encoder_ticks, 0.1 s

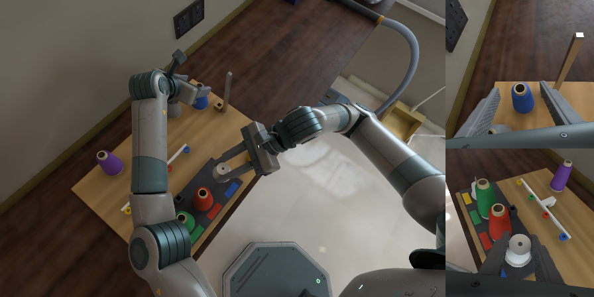R joints 49 39 -42 133 -115 80 15, 538 -64 132, 35 62 -70, 86 -50 -1, 38. L joints 74 -6 -49 50 -108 70 -33, 789 -213 147, 18 -68 -71, -97 -25 0, 74. Torso joints 686. Base. Camera 408 118 791, 24 -33 -91, -72 -69 6
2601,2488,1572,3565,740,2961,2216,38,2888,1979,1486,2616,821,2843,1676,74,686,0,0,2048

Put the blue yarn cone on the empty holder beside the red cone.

2584,2491,1568,3562,728,2943,2199,29,2880,1963,1482,2583,819,2823,1654,74,686,0,0,2048
